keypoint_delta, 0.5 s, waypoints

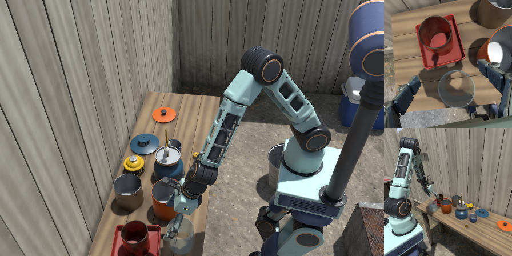R -88 1082 715, -42 91 1, 2 0 100, 124. Base. Camera 1236, 0 67 74, 100 1 0

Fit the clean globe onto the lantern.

R538509504501502507507502497 B499500500
